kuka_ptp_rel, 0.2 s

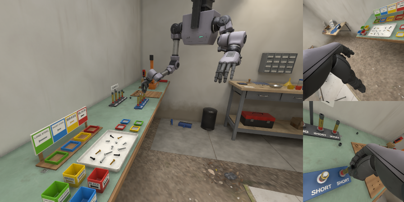R joints -6 1 81 -35 -84 108, 332 -383 93, 1 1 -100, -19 -98 -1, 11, tips 15 34 124, 22 61 125, 5 59 125, -12 43 56, -28 40 50. L joints 24 25 91 25 -79 1, 593 425 353, 0 0 -100, -100 0 0, 96, tips 15 12 123, 26 -105 124, 5 -106 125, -16 -106 122, -40 -102 103. Torso joints 717. Base. Camera 1387 642 464, -72 -63 -31, -66 75 2

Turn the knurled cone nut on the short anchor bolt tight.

R: PTP_REL {A1 7.66, A2 1.27, A3 -7.19, A4 8.93, A5 -13.11, A6 19.30}
R: GRIP(0.0)
R: SET_thumb({thumb_x 0.0, thumb_y 0.0, thumb_z -1.0})
